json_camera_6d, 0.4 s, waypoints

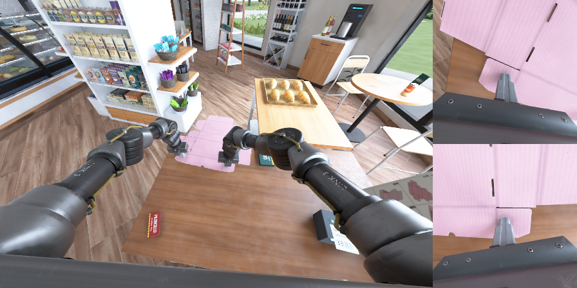R 58 125 864, -8 53 84, 100 9 4, 0. L -213 73 912, 9 54 83, 100 -2 -9, 0. Base. Camera 735, 0 -68 -73
{"right": {"position": [0.058, 0.125, 0.864], "rotation": [0.054, -0.841, 0.538, 0.995, 0.088, 0.038], "gripper": 0.000}, "left": {"position": [-0.213, 0.073, 0.912], "rotation": [0.031, -0.839, 0.543, 0.995, -0.023, -0.092], "gripper": 0.000}, "base": [0.000, 0.000, 0.000]}

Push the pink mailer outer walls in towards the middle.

{"right": {"position": [0.062, 0.150, 0.844], "rotation": [0.054, -0.839, 0.542, 0.995, 0.089, 0.038], "gripper": 0.000}, "left": {"position": [-0.210, 0.103, 0.890], "rotation": [0.030, -0.837, 0.546, 0.995, -0.025, -0.093], "gripper": 0.000}, "base": [0.000, 0.000, 0.000]}
